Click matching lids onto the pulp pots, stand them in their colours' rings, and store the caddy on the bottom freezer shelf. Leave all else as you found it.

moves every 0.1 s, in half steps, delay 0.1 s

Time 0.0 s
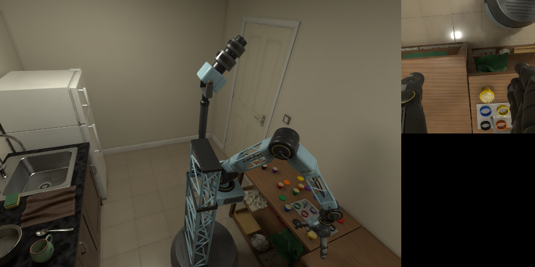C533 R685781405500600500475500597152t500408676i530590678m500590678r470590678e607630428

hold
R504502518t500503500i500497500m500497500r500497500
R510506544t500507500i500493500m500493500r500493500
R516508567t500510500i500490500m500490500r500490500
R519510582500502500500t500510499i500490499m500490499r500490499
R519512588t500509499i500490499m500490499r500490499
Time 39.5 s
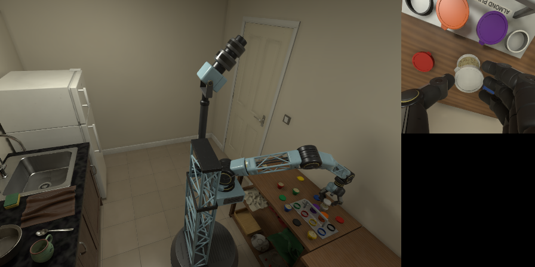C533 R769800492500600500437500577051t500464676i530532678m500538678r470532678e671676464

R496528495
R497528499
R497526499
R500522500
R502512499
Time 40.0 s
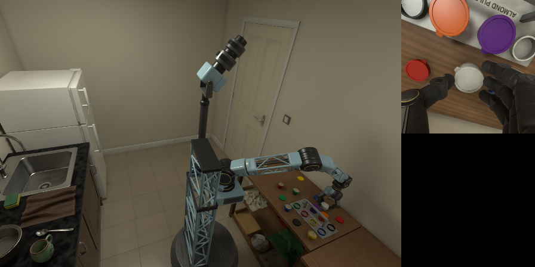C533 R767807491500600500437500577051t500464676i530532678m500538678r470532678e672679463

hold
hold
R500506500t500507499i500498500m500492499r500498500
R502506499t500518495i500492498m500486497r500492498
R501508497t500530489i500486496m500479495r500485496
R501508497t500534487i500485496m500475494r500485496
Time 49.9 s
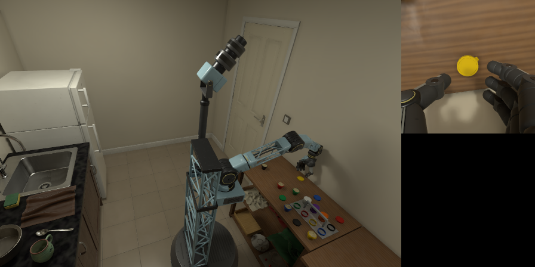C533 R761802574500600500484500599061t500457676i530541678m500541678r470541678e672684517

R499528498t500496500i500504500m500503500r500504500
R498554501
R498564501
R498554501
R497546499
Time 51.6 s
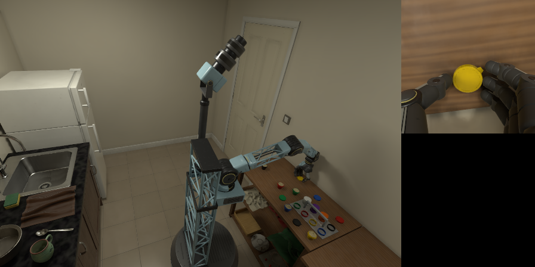C533 R760818573500600500484500599054t500460676i530538678m500537678r470536678e675693519

Rm500497500r500498500
Ri500498500
hold
R500500500
R498480496
R495454485i500499500m500496500r500498500
R484442452m500495499
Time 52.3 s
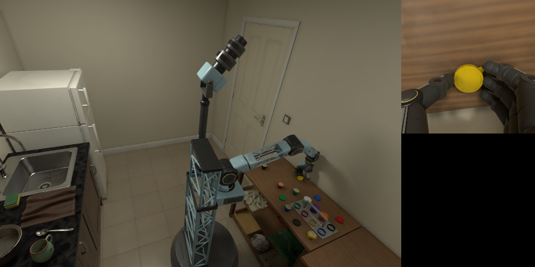C533 R760816573500600500484500599051t500463675i530535677m500538678r470535678e674692519

R475450419
R470460399t500504500i500499500e481422423
R468462395m500495499
R467464396i500499500
R468466395i500499500m500494499r500499500
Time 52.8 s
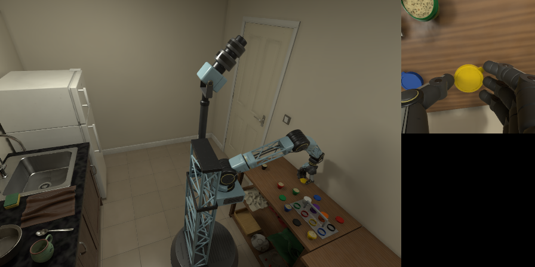C533 R754805553501600500484500599051t500463676i530534677m500537678r470533678e670673503

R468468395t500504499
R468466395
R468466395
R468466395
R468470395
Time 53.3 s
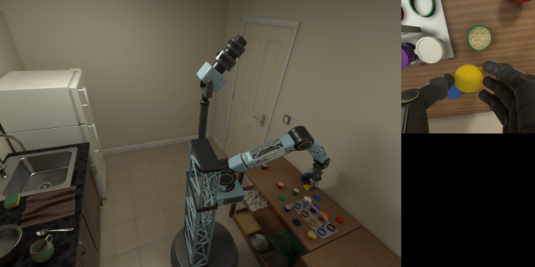C533 R745795523501600500484500599050t500463676i530534677m500537678r470532678e661657486

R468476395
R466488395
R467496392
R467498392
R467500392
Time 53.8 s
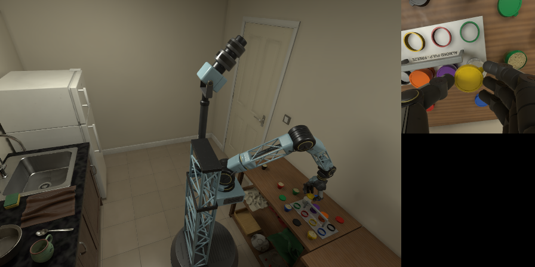C533 R736791495500600500484500599049t500464676i530534677m500536678r470532678e652647470

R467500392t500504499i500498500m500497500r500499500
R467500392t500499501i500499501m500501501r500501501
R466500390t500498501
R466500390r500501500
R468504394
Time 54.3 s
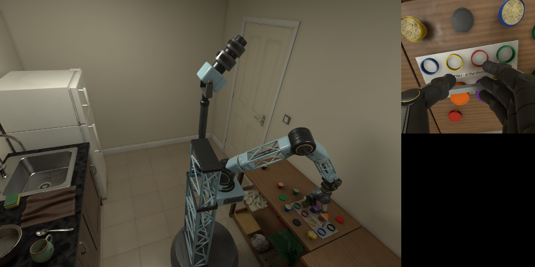C533 R727791466500600500484500599043t500466676i530533678m500533678r470533678e644643455

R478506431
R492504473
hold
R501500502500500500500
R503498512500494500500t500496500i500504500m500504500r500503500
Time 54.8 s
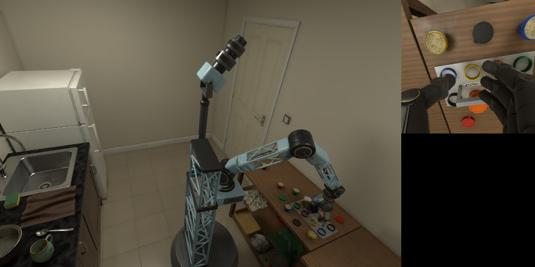C533 R723792454500600500484500599044t500465676i530533678m500533678r470533678e640642448

R509494533500486500500t500493500i500507500m500507500r500507500
R516494561500476500500t500490500i500510500m500510500r500510500
R523496582500466500500t500490500i500509500m500509500r500509500
R529496595500458500500r500506500
R530496601499456498500
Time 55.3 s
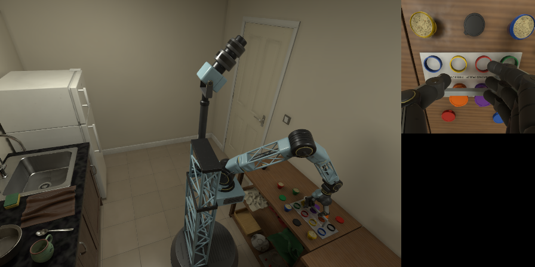C533 R727791468500600501464499593064t500456676i530543678m500543678r470543678e643643451

R527498600499456498500
R528498597500458500500
R530498596500458500500
R527498595500460500500
R521498583500466500500
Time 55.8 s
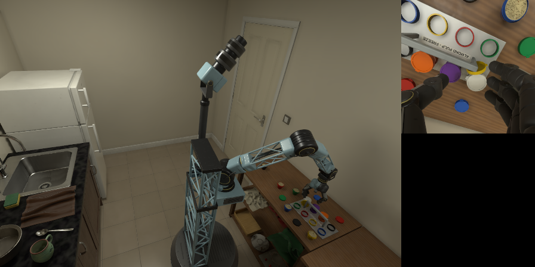C533 R735790494500600500430500572068t500453676i530544678m500544678r470544678e650648459

R517498560501474497500
R509498533502484499500
R504498514
hold
hold
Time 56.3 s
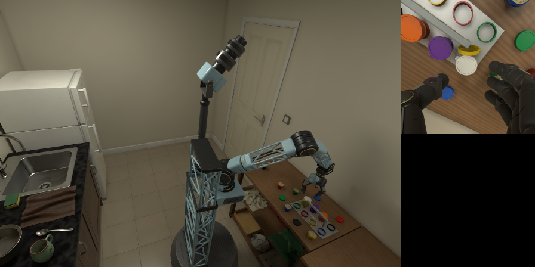C533 R738790505500600500419500559068t500453676i530544678m500544678r470544678e655652464

R497500499497500499500t500501500i500499500m500499500
R495508498485502496500t500504500i500496500m500496500r500496500
R489516496473502495500t500505500i500495500m500495500r500495500
R485518496468502493500t500505500i500495500m500495500r500495500
R484518494465504492500t500502500i500499500m500499500r500499500
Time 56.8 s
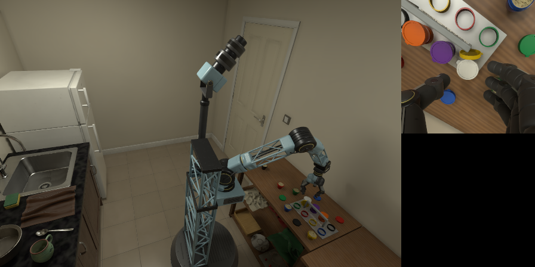C533 R737791504502600491420507560063t500455676i530542678m500542678r470542678e655650471

R485518492463504491500t500505499i500497499m500497499r500498499
R486520493463504493500t500501500i500499500m500499500r500499500
R486518493463502493500t500503500i500498500m500498500r500498500
R488516493468502493500t500500501i500500501m500500501
R492510497480502496500i500500499
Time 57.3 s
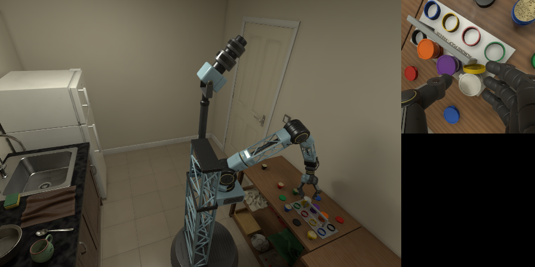C533 R733797501508591458423532555055t500460676i530538678m500538678r470539678e656650492

Ri500501500
hold
Rm500500499
hold
Ri500499500
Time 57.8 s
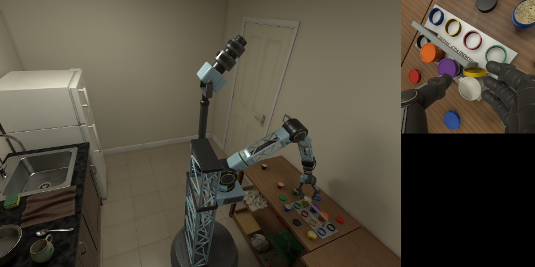C533 R733797501509588453424536554056t500459676i530539678m500538678r470538678e656651498

R499506498
R496518497t500500499
R496528495
R497532495
R496530495
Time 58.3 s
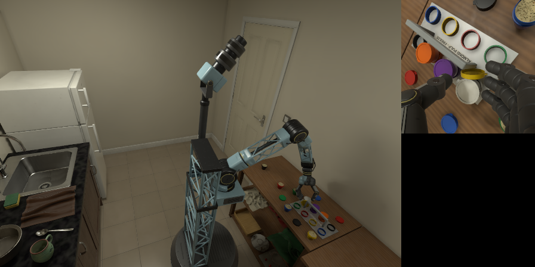C533 R732802500509588453424536554056t500459676i530538678m500539678r470538678e657653499

R496530495
R495526498
R494518501
R492512502
R492510502
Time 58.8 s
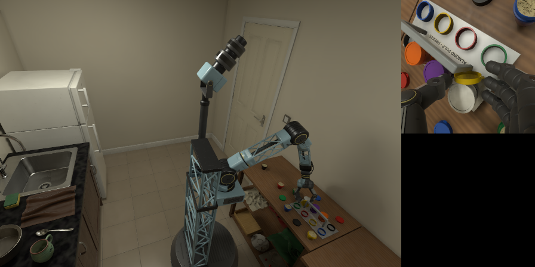C533 R731808500509588453424536554056t500459675i530538678m500539678r470538678e660657500

R494508501
R496504502
hold
Rt500501501
hold
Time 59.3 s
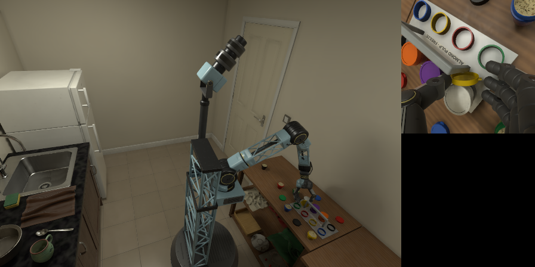C533 R730809500509588453424536554057t500458675i530538678m500539678r470538678e660657501

R502498499501498502500t500500501i500496500m500497500r500497500
R504494498504494503500t500502499i500499499m500499500r500499500
R505494496504492505500t500505499i500498500m500498500r500498500
R506494493507492506500t500506499i500498500m500498500r500498500
hold
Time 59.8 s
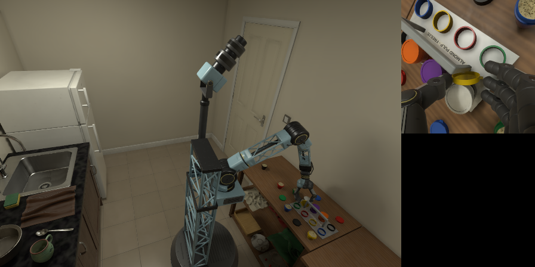C533 R730808500509589455421533551053t500461676i530536678m500537678r470536678e660656499

R503498496504498503500t500501500i500499500m500498500
Rt500502500i500499500
Rt500500501i500500501
Ri500500501
Rt500499500i500501500
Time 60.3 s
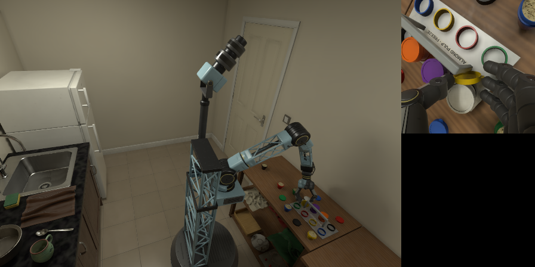C533 R731808499508590458419531551048t500464676i530535678m500535678r470535678e660656496

Ri500500499
R500500500500496500500
R497500499500488500500
R497500499502484499500
R496500497501482497500
R497500499502486499500
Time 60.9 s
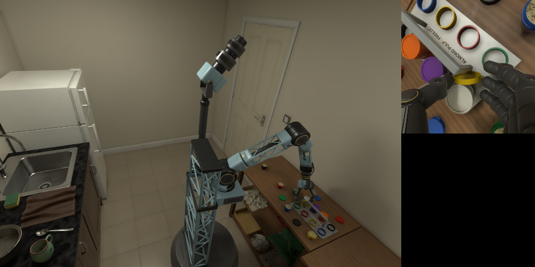C533 R731808499511590459416531545049t500463676i530535678m500535678r470535678e659655495

hold
R500500500
hold
Rt500501500
R498500501t500498500i500502500m500502500r500502500
